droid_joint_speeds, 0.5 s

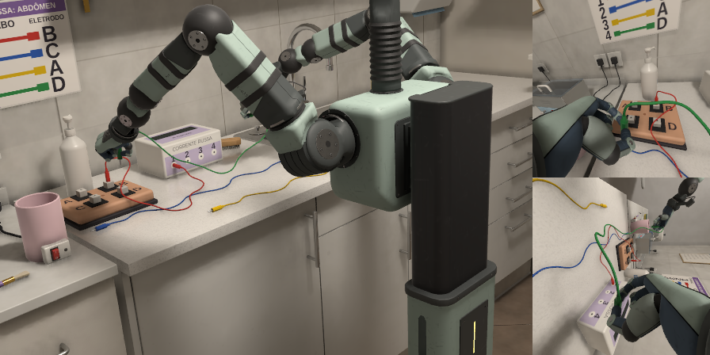R joints 135 18 22 82 -13 -25 -98, 643 -104 161, 58 0 -81, 1 100 0, 2, tips 15 29 90, 18 47 92, 6 38 52, -9 37 46. L joints 161 25 -16 107 -6 -1 22, 568 361 175, 37 -46 -81, -78 -63 0, 2, tips 15 -28 90, 17 -48 92, 6 -38 52, -8 -36 46. Torso joints 721. Base. Camera -798 1077 614, 72 -61 -33, -67 -74 -8

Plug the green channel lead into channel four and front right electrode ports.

[0.00, 0.00, 0.00, 0.00, 0.00, 0.00, 0.00, 1.00, 0.000, 0.000, 0.000, 0.000, 0.000, 0.000, 0.000, 0.000, 0.000, 0.000, 0.000, 0.000, 0.00, 0.00, 0.00, 0.00, 0.00, 0.00, 0.00, 1.00, 0.000, 0.000, 0.000, 0.000, 0.000, 0.000, 0.000, 0.000, 0.002, 0.000, 0.000, 0.002, 0.000, 0.000, 0.000, 0.000]
